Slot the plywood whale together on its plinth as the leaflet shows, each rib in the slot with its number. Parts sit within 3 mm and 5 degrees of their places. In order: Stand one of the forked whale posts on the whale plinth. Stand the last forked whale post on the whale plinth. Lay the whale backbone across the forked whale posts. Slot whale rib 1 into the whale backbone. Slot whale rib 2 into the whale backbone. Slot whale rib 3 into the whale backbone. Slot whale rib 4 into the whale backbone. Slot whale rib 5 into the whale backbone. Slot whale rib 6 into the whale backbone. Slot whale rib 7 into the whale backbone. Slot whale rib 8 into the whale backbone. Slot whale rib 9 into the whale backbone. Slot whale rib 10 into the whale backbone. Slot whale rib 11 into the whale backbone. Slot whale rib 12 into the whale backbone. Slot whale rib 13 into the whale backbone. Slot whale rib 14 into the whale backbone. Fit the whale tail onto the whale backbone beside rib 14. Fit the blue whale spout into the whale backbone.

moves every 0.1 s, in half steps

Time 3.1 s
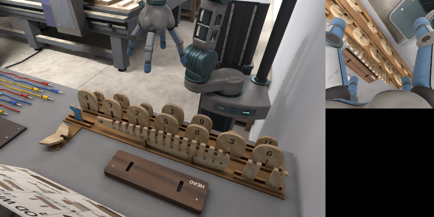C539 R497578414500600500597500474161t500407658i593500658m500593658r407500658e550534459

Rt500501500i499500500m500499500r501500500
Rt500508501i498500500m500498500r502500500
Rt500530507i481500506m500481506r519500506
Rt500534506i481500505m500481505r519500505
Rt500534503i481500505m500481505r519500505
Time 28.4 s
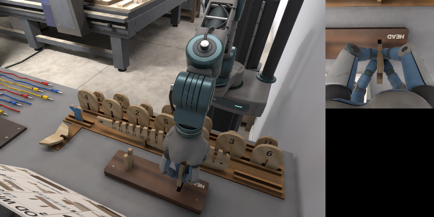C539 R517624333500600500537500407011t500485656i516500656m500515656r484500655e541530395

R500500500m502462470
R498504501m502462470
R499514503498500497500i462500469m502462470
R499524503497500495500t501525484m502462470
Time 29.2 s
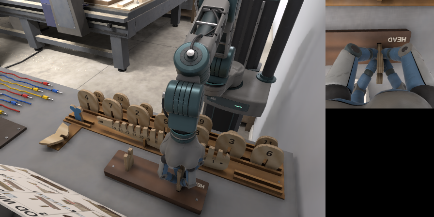C539 R517630334505600496537494407011t500485656i516500656m500515656r483500655e538531395

R497504502t501525484m502462470
R497502502t501525484m502462470
R497504502501504502500t501525484m502462470
R500504500503506505500t501525484m502462470
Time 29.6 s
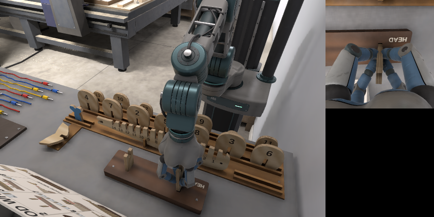C539 R516631334505600496537494407011t500485656i516500656m500515656r483500655e537531395

R504508499505502511500t501525484m502462470
R506508498505498511500t501525484m502462470r533499477
Rt501525484m502462470
Rt501525484m502462470r533499477
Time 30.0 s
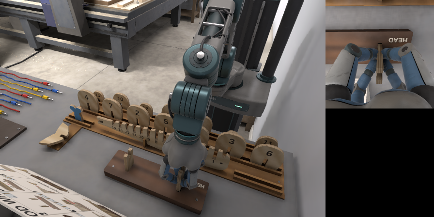C539 R517631334500600498537498407011t500485656i516500656m500515656r483500655e540531394

Rt501525484m502462470r533499477
Rt501525484m502462470r533499477
Rt501525484m502462469r533499477
R500502500t501525484m502462469r533499477
R500496500503500501500t501525484i462499469m502462469r533499477
R500490500t501525484i462499469m502462469r533499477
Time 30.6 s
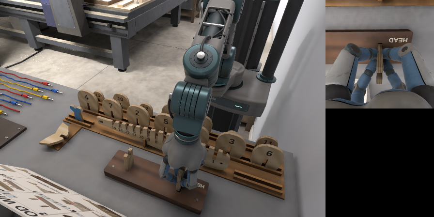C539 R517630334500600499537499407011t500485656i516500656m500515656r483500655e540531394

R502486499503498501500t501525484i462499469m502462470r533499477
Rt501525484i462499469m503462470r533499477
Rt501525484i462499469m503462469r532499477
Rt501525484i462499469m503462469r532499477
Rt501525484i462499469m503462469r532499477
Rm503462469r532499477
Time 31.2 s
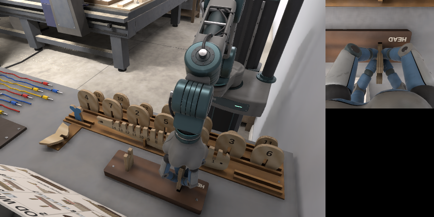C539 R517629334500600500538500407011t500485656i516500656m500515656r483500655e541531394

R500500500499500498500m503462469r532499477
R498502501498500497500t501525484i462499469m503462470
R498504501497500495500t501525484i462499469m503462470
R498506501496500493500t501525484i462499469m503462470r532499478
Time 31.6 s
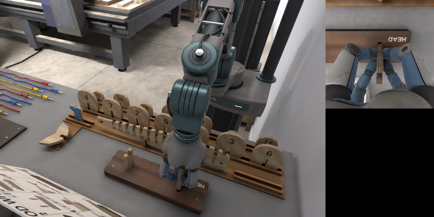C539 R517629333502600499538498407011t500485656i516500656m500515656r483500655e540531394

R498508501496500493500t501525484i462499469m503462470r532499478
R496508501496500493500t501525484i462499469m503462470r532499478
R494506502496500493500t501525484i462499469m503462470r532499478
R494504502498498497500t501525484i462499469m503462470r532499478
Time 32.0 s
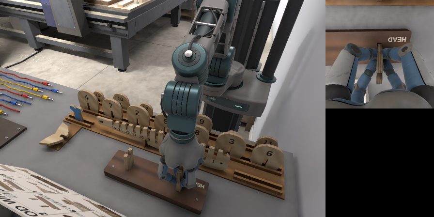C539 R517631333506600496538494408011t500485656i516500656m500515656r483500655e537532395

R497502502t501525484i462499469m503462470r532499478
R498502501502504503500t501525484i462499469m503462469r532499478
R500504500504506507500t501525484i462499469m503462469r532499478
R504506499504500509500t501525484i462499469m503462470r532499478
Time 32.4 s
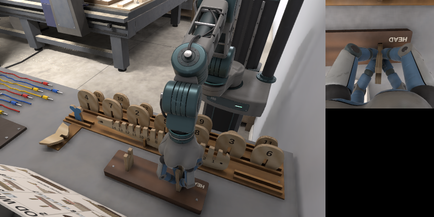C539 R516631334505600496537495407011t500485656i515500655m500515656r483500655e538532395

R506508498504498509500t501525484i462499469m503462470r532499478
Rt501525484i462499469m503462470r532499478
Rt501525484i462499469m503462470r532499478
Rt501525484i462499469m503462470r532499478
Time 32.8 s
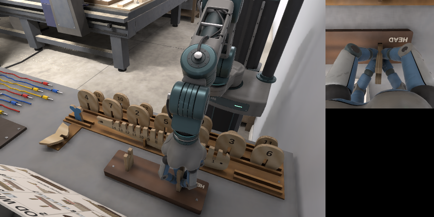C539 R517631333501600498538497407011t500485656i515500655m500514656r483500655e539531394

Rt501525484i462499469m503462470r532499478
Rt501525484i462499469m503462470r532499478
R500502500503500501500t501525484i462499469m503462470r532499478
R500496500t501525484i462499469m503462470r532499478
R502492499504500502500t501525484i462499469m503462470r532499478
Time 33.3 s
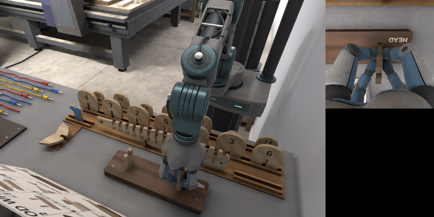C539 R517631333501600499538498407011t500485656i516500655m500514656r483500655e540532394

R502488499t501525484i462499469m503462470r532499478
R502490499t501525484i462499469m503462470r532499478
Rt501525483i462499468m503462469r532499478
Rt501525483i462499468m503462469r532499478
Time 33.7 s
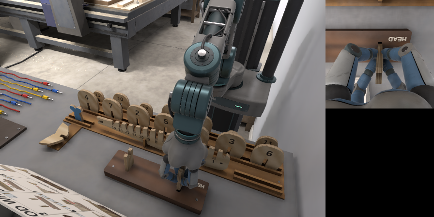C539 R517629333500600500538500407011t500485656i516500655m500514656r483500655e540531394

Rt501525483i462499468m503462469r532499478
Rt501525484i462499469m503462470r532499479
R500502500t501525484i462499469m503462470r532499479
R502504499499498498500t501525483i462499468m503462469r532499478
R503506501496498498500t501525484i462499469m503462470r532499478
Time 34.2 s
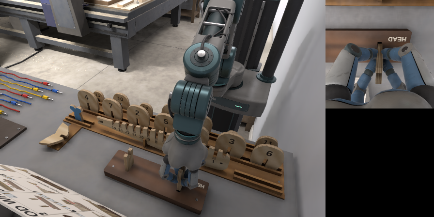C539 R517629333501600499538499408011t500485656i515500655m500514656r483500655e540532393

R501506502495500496500t501525484i462499469m503462470r532499478
R499506503497500495500t501525484i462499469m503462470r532499478
R496506501497500495500t501525484i462499469m503462470r532499478
R496506501498498494500t501525484i462499469m503462470r532499478
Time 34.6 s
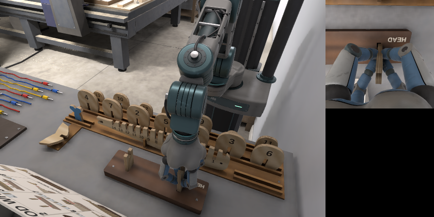C539 R517631333503600497538496408011t500485656i516500655m500514656r483500655e539531394

R495504503499496496500t501525484i462499469m503462470r532499478
R495504503500500500500t501525484i462499469m503462470r532499478
R497504502501504502500t501525484i462499469m503462470r532499478
R502506499502504506500t501525484i462499469m503462470r532499478
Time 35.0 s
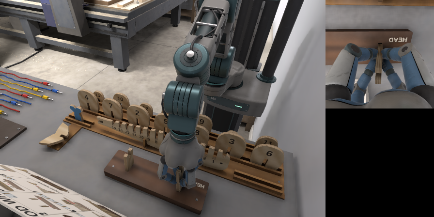C539 R517631334505600496538495408011t500485656i515500655m500514656r483500655e538532395

R505508497505502511500t501525484i462499469m503462470r531499478
R508510497505498511500t501525484i462499469m503463470r531498478
Rt501525484i462499469m503463470r531498478
Rt501525484i462499469m503463470r531498479
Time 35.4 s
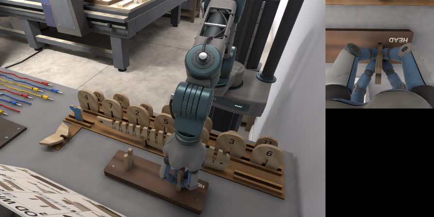C539 R517631333499600498539499408011t500485656i515500655m500514655r483500655e540531393

Rt501525484i462499469m503463470r531498478
Rt501525484i462499469m503463470r531498478
Rt501525484i462499469m503463470r531498478
R500504500502500499500t501525484i462499469m503463470r531498478
R500498500t501525484i462499469m503463470r531498478
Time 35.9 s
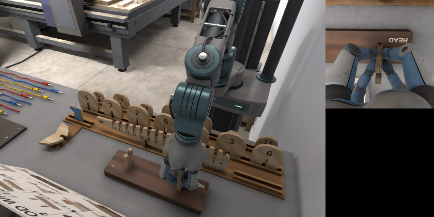C539 R517631333499600499539499408011t500485656i515500655m500514655r483500655e540532393

R500492500502500499500t501525484i462499469m503463470r531498479
R500488500502500499500t501525484i462498469m503463470r531498479
Rt501525483i462498468m503463470r531498478
Rt501525483i462498468m503463470r531498478
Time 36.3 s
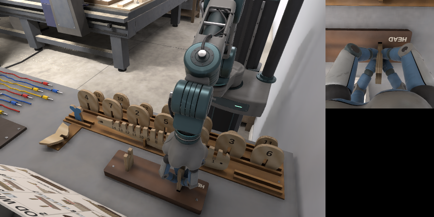C539 R517629333500600500539500408011t500485656i515500655m500514656r483500655e540531394

R500500500t501525484i462498469m503463470r531498479
Rt501525484i462498469m503463470r531498479
Rt501525483i462498468m503463470r531498478
Rt501525483i462498468m503463470r531498478
R498502501499500498500t501525483i462498468m503463470r531498478
R498504501496498498500t501525484i462498469m503463471r531498479
R497506502t501525484i462498469m503463471r531498479
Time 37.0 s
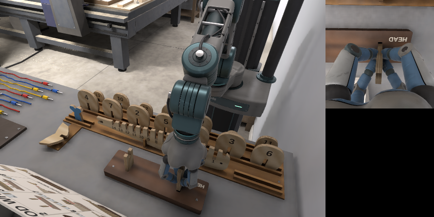C539 R517630333501600498539498408011t500485656i515500655m500514656r483500655e540531394

R498506501498500497500t501525483i462498468m503463470r531498478
R497506499497500495500t501525483i462498468m504463470r531498478
R496506501497498495500t501525484i462498469m504463471r531498479
R495504503t501525484i462498469m504463471r531498479
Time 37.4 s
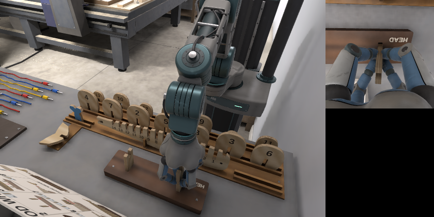C539 R516631334504600497540495408011t500485656i515500655m500514656r483500655e538532394

R495502503t501525484i462498469m504463471r531498479
R497502502501504502500t501525484i462498469m504463471r531498479
R498504501503506505500t501525484i462498469m504463471r531498479
R502506499505502511500t501525484i462498469m504463471r531498479
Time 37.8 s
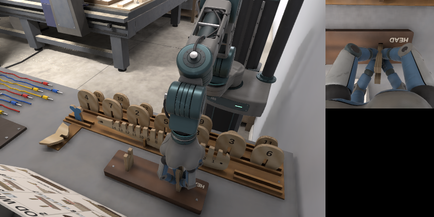C539 R516631334502600497539497408011t500485656i515500655m500514656r483500655e538532394

R503508498505498511500t501525484i461498468m504463471r531498479
Rt501525484i462498469m504463471r531498479
Rt501525484i462498469m504463471r531498479
Rt501525484i462498469m504463471r531498479
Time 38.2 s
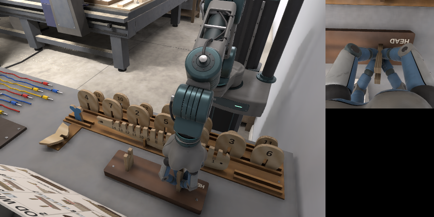C539 R517632333499600499540500408011t500485656i515500655m500514656r483500655e540532393

Rt501525484i462498469m504463471r531498479
Rt501525484i462498469m504463471r531498479
R500508500t501525484i462498469m504463471r531498479
R502514499501500504500t501525484i462498469m504463471r531498479
R502518499t501525484i462498469m504463471r531498479
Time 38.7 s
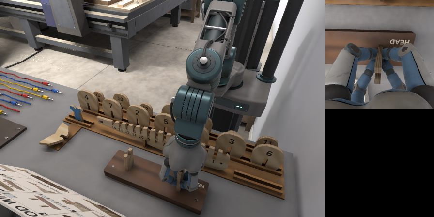C539 R517633333498600499540500408011t500485656i515500655m500514656r483500655e541532392

R502516499502502503500t501525484i462498469m504463471r531498479
R499510498t501525484i462498469m504463471r531498479
R499504498t501525484i462498469m504463471r531498479
Rt501525484i461498468m504463471r531498479
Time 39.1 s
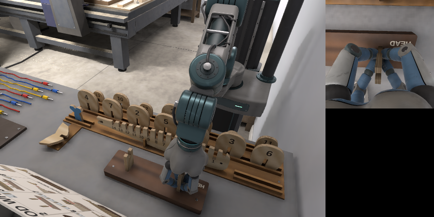C539 R517635333496600500539502408011t500485656i515500655m500514656r483500655e541533391

Rt501525483i462498468m504463471r531498479
Rt501525484i462498469m504463471r531498479
Rt501513493i478499487m502480488r517499491
Rt500500501i500500501m500501500r501500500
Rt500498500i502500500m500502500r498500500
Rt500496500i504500500m500504500r496500500
Rt500490500i509500500m500510500r490500500
Rt500489500i511500500m500512500r488500500
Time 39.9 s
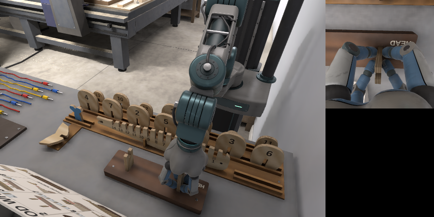C539 R517635333496600500539502408023t500478656i521500656m500520656r478500656e541533391

Rt500492501i509500501m500510501r492500501
Rt500497501i504500501m500504501r498500501
hold
hold
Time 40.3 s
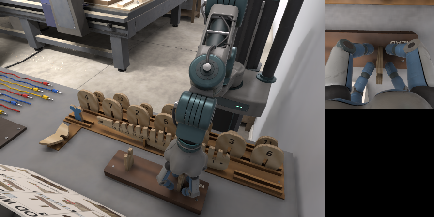C539 R517635333496600500539502408040t500471657i529500657m500529657r471500657e541533391

hold
R500476500
R500448500
R501416502500498500500
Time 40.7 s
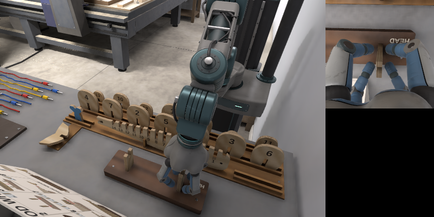C539 R517630333496600500539501408039t500471658i529500657m500529657r471500657e542531393

R499400506500494500500
R493408519502474499500
R486432538502454499500
R482468550503438498500
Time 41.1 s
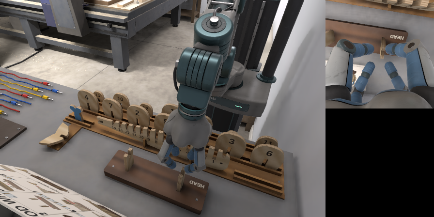C539 R516612337496600499555501416039t500471658i529500657m500529657r471500657e543527402

R481496555503432498500
R481510555503430498500
R481512555503432498500
R482512557502432499500
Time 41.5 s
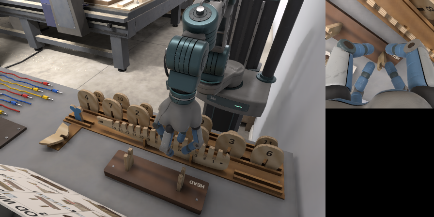C539 R512613349498600500588502453039t500471658i529500657m500529657r471500657e541524412

R481512555502430499500
R481512555502430499500
R481512555502432499500
R482512553501436497500
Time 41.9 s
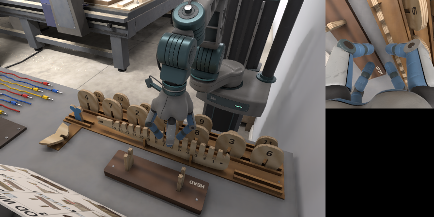C539 R509615359498600500600501495039t500471658i529500657m500529657r471500657e538523421

R483510547501440497500
R488508537502454499500
R493504526502468499500
R497502514500484500500
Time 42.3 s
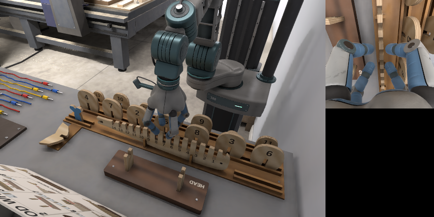C539 R506617368500600500594500533039t500471658i529500657m500529657r471500657e536522427

hold
R499500498500500500500
hold
R500500500
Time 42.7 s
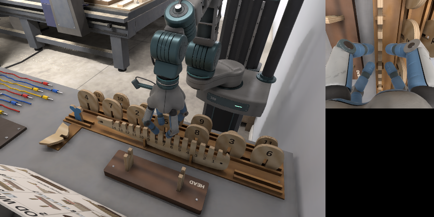C539 R506617369500600500593500538039t500471658i529500657m500529657r471500657e536522428

R501512502
R501532502
R502552499
R500562500
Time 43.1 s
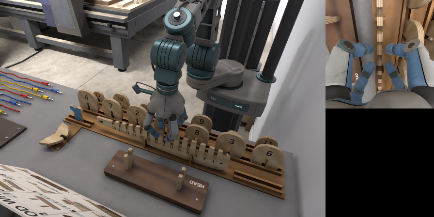C539 R506623369500600500593500538039t500471658i529500657m500529657r471500657e535523425

R500560500
R500554500
R500536500
R501516502
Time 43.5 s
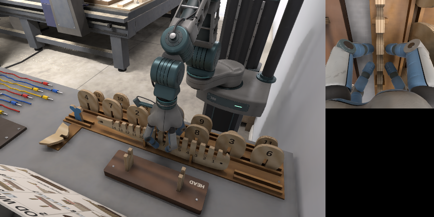C539 R506634369500600500593500538039t500471658i529500657m500529657r471500657e532525420

hold
R500500500
hold
Rt500505500i495500500m500496500r504500500
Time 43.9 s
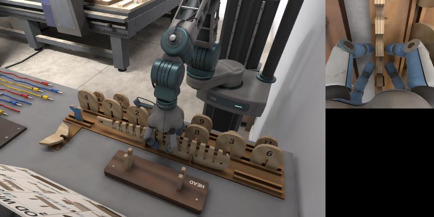C539 R506635369500600500593500538039t500471658i529500657m500529657r471500657e532525420

hold
Rt500505500i495500500m500496500r504500500
Rt500505500i495500500m500496500r504500500
Rt500505500i495500500m500496500r504500500
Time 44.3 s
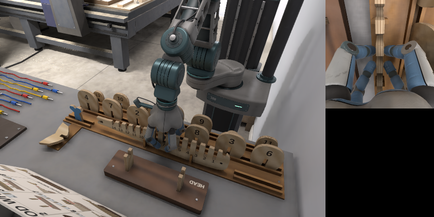C539 R506635369500600500593500538028t500477658i523500657m500524657r476500657e532525420

Rt500505500i495500500m500496500r504500500
Rt500505500i495500500m500496500r504500500
Rt500505500i495500500m500496500r504500500
Rt500500499i500500499m500496500r504500500
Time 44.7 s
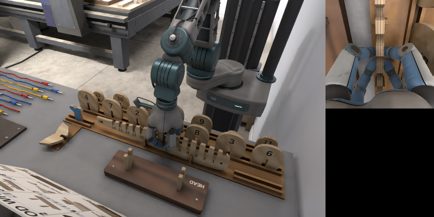C539 R506635369500600500593500538019t500482658i519500658m500520658r481500657e532525420

Rt500499499i501500499m500501500r504500500
Rt500508496i489500495m500492496r507500496
Rt500520490i472500485m500476486r523500486
Rt500528483i460500472m500462473r536500473
Rt500529481i458500468m500460469r538500470
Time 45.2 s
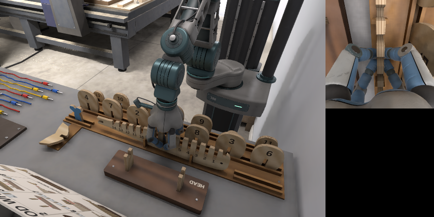C539 R506635369500600500593500538013t500485656i516500657m500517656r485500656e532525419

Rm500461470r537500471
Rm500462470
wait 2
R500480500
R500458500
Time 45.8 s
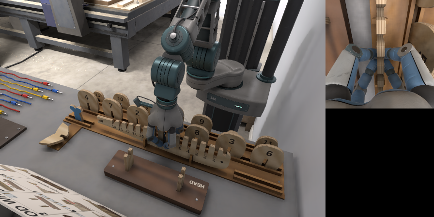C539 R506633369500600500593500538012t500485656i516500657m500516656r485500656e532525420

R500432500
R499414496
R491408479
R482412457
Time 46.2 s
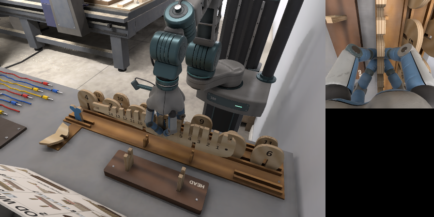C539 R505615366500600499593501538012t500485656i516500657m500516656r485500656e536523426

R470436429
R464462411
R463478410t500527482m501462470
R466486419
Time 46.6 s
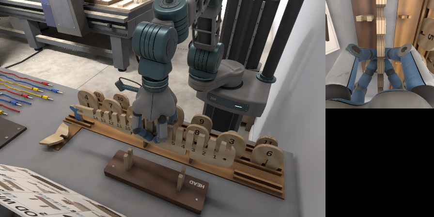C539 R498607351500600500593500538012t500485656i516500657m500516656r485500656e531526413

R477496443
R487508465
R493508486
hold
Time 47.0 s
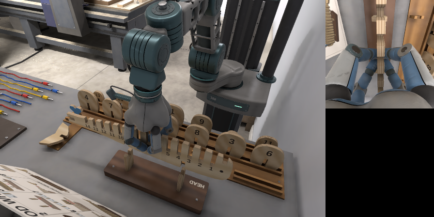C539 R494608343500600500593500538012t500485656i516500657m500516656r485500656e528530405

hold
Rt500527483m501462470
Rm501462470
R502506499m501462470
R502520499m501462470
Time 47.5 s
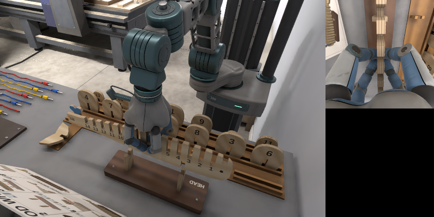C539 R495608343500600500593500538012t500485656i516500657m500516656r485500656e529530405

R502528499m501462469
R503528501m502462469
R502526499m502462470
R500524500m502462470
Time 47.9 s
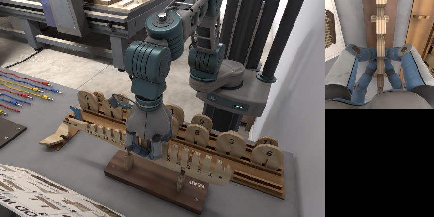C539 R495614342500600500593500538012t500485656i516500657m500516656r485500656e528531404

R500524500i459499468m502462470r536499471
R500524500i459499468m502462470r536499471
R501526502i459499468m502462470
R499526503t501527483i459499468m502462470r536499472
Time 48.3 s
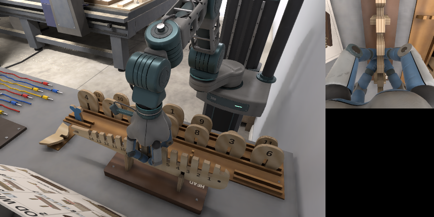C539 R495620342500600500593500538012t500485656i516500657m500516656r485500655e527532403

R500528500t501527483i459499468m502462470r536499472
R502538499t501527483i459499468m502462470r536499472
R502534499t500528481m500462471
R504532499
